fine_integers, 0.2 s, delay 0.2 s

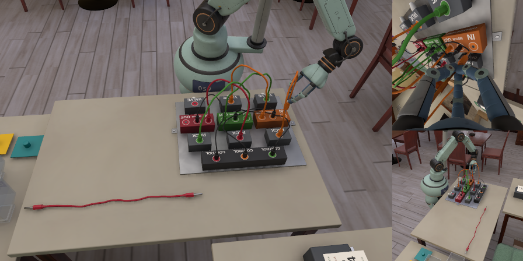R 262 304 139, 24 -59 -77, 70 65 -28, 0, tips 0 -8 148, 2 2 144, -8 6 149. Base. Camera 1067 -35 884, -65 -1 -76, -3 100 1
26192,30402,13865,9249,24212,-6790,0,0,-782,14813,214,231,14385,-771,622,14867,0,0,0

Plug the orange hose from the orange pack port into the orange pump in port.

26455,30152,12810,9250,24211,-6788,39,0,341,14297,-287,-161,14098,556,-290,14047,0,1,0
